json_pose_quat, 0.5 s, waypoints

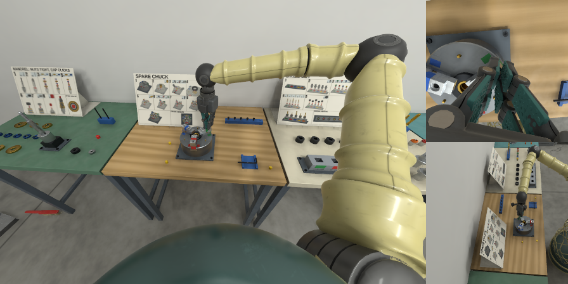R 679 -145 990, 0 -1 -100, -65 -76 0, 6. Base. Head -15 45. Camera 129 -22 1426, 68 -18 -71, -26 -97 0
{"arm": {"position": [0.679, -0.145, 0.990], "rotation": [0.002, 0.939, -0.345, 0.003], "gripper": 0.006}, "base": [0.000, 0.000, 0.000], "head": [-0.261, 0.785]}

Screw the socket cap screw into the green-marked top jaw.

{"arm": {"position": [0.679, -0.146, 0.990], "rotation": [0.002, 0.990, -0.138, 0.002], "gripper": 0.021}, "head": [-0.259, 0.784]}
